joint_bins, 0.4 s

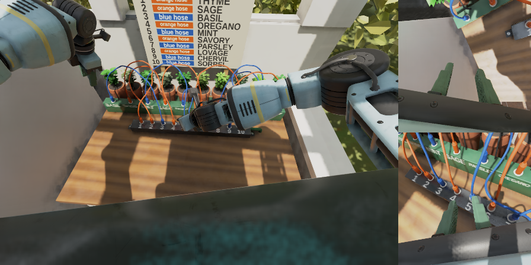R joints 98 18 -120 94 30 -41 86, 557 -10 113, 62 34 -70, 47 -88 0, 26. L joints 106 21 -101 46 77 -87 -25, 662 313 260, 15 35 -93, -74 -58 -34, 40. Torso joints 503. Base. Camera 106 -9 620, 59 -7 -80, -12 -99 0

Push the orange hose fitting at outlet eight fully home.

128 128 128 127 128 128 128 61 128 128 128 127 128 128 127 93 128 131 151 114
